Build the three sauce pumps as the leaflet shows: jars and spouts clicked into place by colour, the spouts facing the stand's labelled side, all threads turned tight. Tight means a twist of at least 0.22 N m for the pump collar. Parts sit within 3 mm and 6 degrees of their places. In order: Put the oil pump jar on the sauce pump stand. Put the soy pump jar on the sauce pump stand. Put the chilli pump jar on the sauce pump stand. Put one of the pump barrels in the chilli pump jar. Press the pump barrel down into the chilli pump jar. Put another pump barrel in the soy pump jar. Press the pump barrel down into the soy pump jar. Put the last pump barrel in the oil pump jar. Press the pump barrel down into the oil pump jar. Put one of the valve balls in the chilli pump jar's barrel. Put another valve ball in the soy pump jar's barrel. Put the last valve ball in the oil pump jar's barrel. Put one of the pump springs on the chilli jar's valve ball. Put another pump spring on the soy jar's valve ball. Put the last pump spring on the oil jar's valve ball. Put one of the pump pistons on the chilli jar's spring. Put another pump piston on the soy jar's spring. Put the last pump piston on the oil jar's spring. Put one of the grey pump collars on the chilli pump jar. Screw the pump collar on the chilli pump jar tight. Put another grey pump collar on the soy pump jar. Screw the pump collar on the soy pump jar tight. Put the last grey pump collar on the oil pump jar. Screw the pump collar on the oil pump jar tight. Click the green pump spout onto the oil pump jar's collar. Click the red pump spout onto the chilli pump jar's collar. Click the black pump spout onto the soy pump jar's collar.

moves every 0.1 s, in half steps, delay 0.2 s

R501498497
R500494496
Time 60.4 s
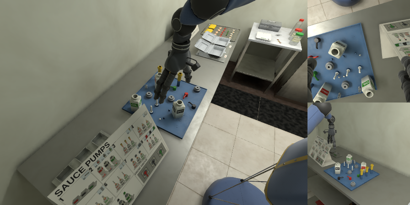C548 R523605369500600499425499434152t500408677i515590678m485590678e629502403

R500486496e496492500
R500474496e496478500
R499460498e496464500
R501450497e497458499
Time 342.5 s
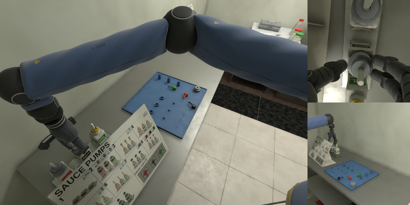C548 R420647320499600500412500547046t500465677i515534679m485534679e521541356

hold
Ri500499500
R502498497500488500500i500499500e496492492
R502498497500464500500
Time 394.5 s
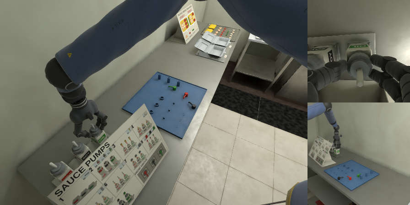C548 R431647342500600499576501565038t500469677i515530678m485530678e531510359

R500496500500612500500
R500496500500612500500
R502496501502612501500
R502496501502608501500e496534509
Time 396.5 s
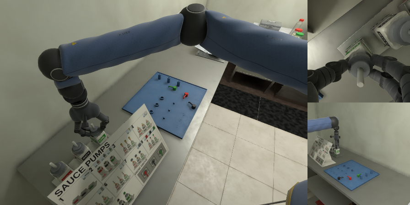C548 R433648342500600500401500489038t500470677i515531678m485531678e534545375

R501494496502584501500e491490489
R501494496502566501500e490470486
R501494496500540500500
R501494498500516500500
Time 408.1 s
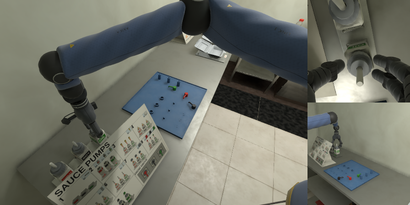C548 R432647342500600500433500574052t500462676i515537678m485537678e533534372

R502498497500476500500e492484487
R501498498500452500500
R501496498500424500500
R503498500500408500500e493472483
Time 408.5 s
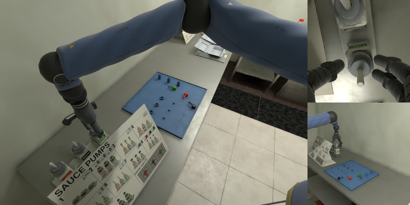C548 R432647342500600500421500561053t500462676i515537678m485537678e533531370

R503498500500404500500
R503498500500408500500
R501496498500408500500
R500498500500402500500
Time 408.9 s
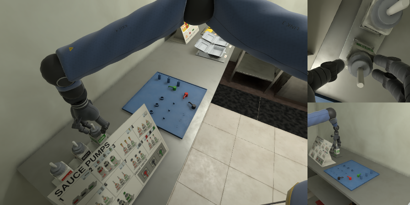C548 R433648342500600500400500499053t500462676i515537678m485537678e533524368

R500496500500394500500
R500498500500392500500
R500498500501392498500e489468470
R498496499501390498500
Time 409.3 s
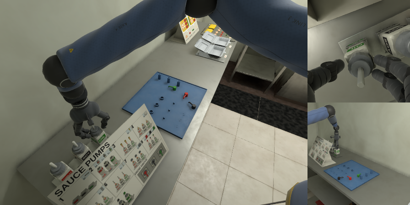C548 R432648343500600500427500432053t500462676i515537678m485537678e532518365

R498496496498390499500e487466464
R498496499498392499500
R498498499500392500500
R500496497500392500500e488470462
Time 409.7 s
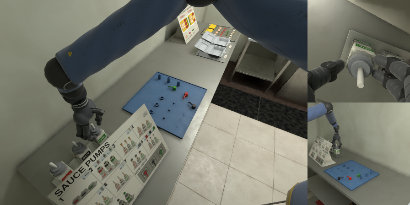C548 R432648343500600500497500400053t500462676i515537678m485537678e531509358

R501498496500402500500
R500496497500424500500e494500491
R500498497500452500500e497520510
R500498500500478500500
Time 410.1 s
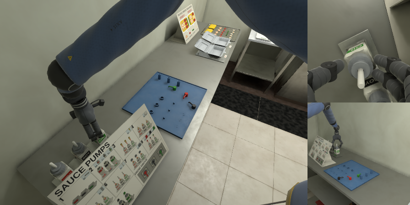C548 R432648343500600500562500421053t500462676i515537678m485537678e529504352

hold
hold
hold
R502496497
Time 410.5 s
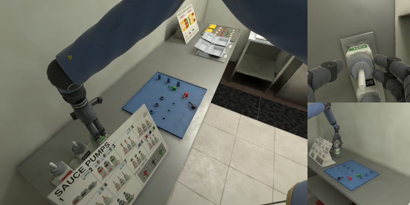C548 R431648343500600500569500428053t500462676i515537678m485537678e530505354

Rt500503500i500497500m500497500
Rt500504500i500496500m500495500
Rt500504500i500496500m500495500
Rt500504500i500496500m500495500
Rt500504501i500496501m500500499
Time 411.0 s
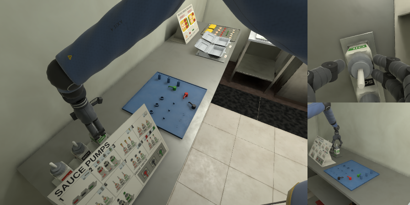C548 R431648343500600500569500427047t500464676i515534678m485534678e530505354

Rt500504500i500496500m500500499
Rt500505500i500501500m500501500
Rt500502499i500498499m500499500
Rt500506498i500494498m500495499
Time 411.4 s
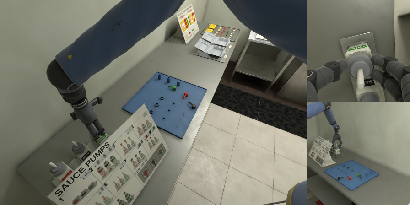C548 R431647343500600500569500427041t500469677i515532678m485534678e530505354

Rt500509497i500490498m500491498
R501496496500504500500t500511497i500489498m500490498
R502496497500524500500e500528517
R501496498502548501500t500511497i500491498
R501496498502578501500
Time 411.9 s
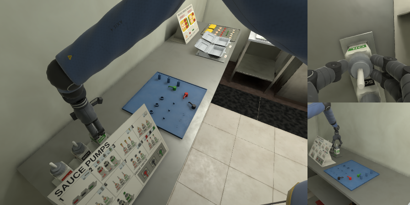C548 R432648343500600500564500423038t500470676i515530678m485532678e530506355

R501494496502602501500
R501496496500612503500e502548531
R498496496500612503500i500494499m500489498
R495496497500612500500
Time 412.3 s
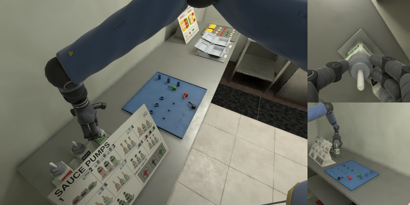C548 R433648343500600500505500400037t500471676i515528677m485534678e532514362

R497496498500614500500e496554519
R497496498502614501500
R498496499502612501500e500546517
R500496497502612501500
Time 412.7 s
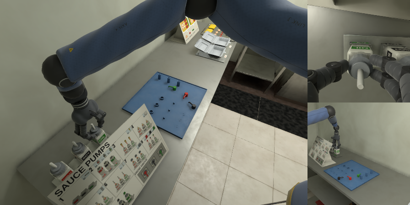C548 R433647343500600500433500426038t500470676i515530678m485532678e533523368

R500496497502610501500e496544509
R501498496502608501500i500490497m500492498
R500498497502606501500e499540509
R501498496500600500500e496528502
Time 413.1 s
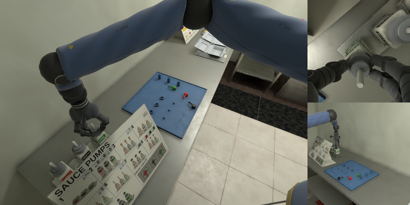C548 R433647342500600500400500494038t500470676i515530678m485531678e533531371

R500498500500582500500i500493498e495502494
R501498498500558500500e494486488
R502498501502530501500
R503498502
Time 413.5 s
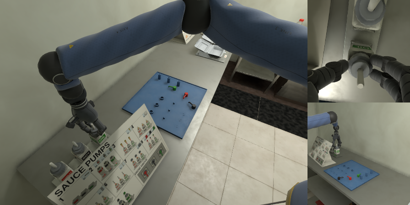C548 R432647341500600499413501549037t500470676i515529678m485532678e533532371

Rm500490497
hold
hold
hold
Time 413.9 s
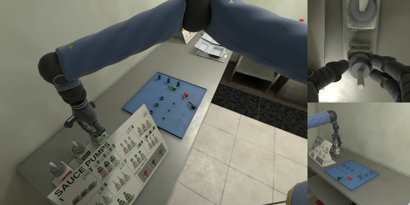C548 R432647341500600500415500553037t500470676i515529678m485532678e533531371

hold
hold
Rt500510498i500494499m500491498
Rt500504499i500497499m500496499
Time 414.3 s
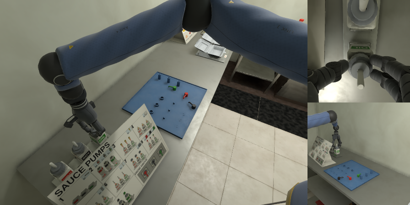C548 R432647341500600499415500552037t500470676i515529678m485532678e533531371

Rt500499500i500501500m500501500
Rt500498500i500502500m500502500
Rt500497500i500502500m500503500
Rt500497500i500502500m500504500
R501496496t500492500i500507500m500506500
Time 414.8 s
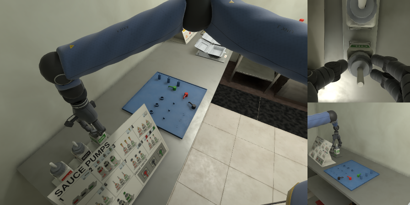C548 R433647342500600500416500554043t500467677i515532678m485534678e534531371

Ri500507500m500503500
Rt500496500i500505500
Ri500501500
hold
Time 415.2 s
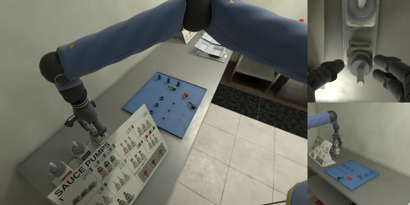C548 R433647342500600500416500554056t500460677i515539678m485538678e533531371

R501484498
R502466497
R501444496e499454484
R501426496e499430474
R503426500
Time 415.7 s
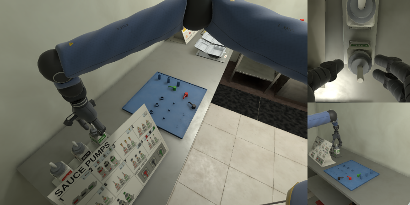C548 R433643342500600500416500554055t500460677i515539678m485538678e534526371

R510442507501498498500
R527470524500492497500
R545490544498484499500
R567508567498474499500e557490558
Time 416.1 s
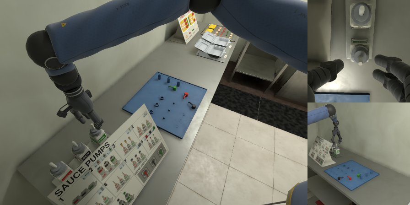C548 R434630343500600500415500552055t500460677i515539678m485538678e537516370

R583514581500464500500
R588516584500454500500
R590522584498448499500e577496564
R589524585498446499500e578502563
